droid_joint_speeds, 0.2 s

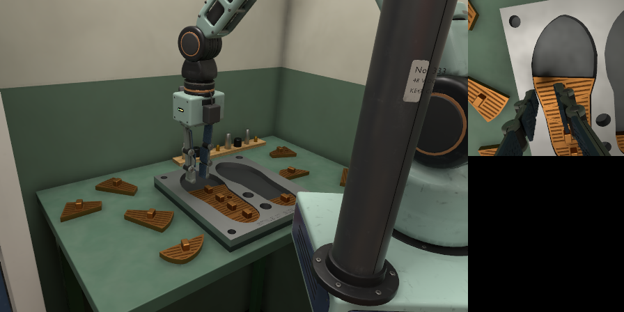R joints -31 32 19 110 -15 40 15, 347 337 933, 0 1 -100, 70 -71 0, 26. Torso joints 398. Base. Camera -376 280 1284, 92 -3 -39, -1 -100 5

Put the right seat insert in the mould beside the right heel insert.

[-0.23, 0.32, 0.30, -0.51, -0.31, 0.26, -0.35, 0.74, 0.002, 0.000, 0.000, 0.00]
